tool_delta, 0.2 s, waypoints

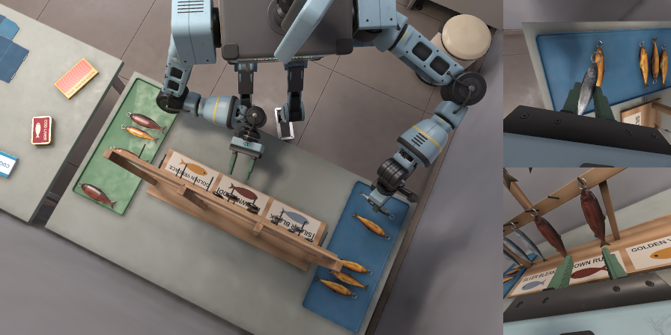R -39 1355 232, -30 18 -94, -92 20 33, 54. L 446 1356 121, 7 92 -39, -72 -23 -65, 25. Base. Camera 1447, 0 98 19, 100 0 0

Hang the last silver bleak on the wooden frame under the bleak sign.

R501553487496494506500 L504521483489510511498 B500500500
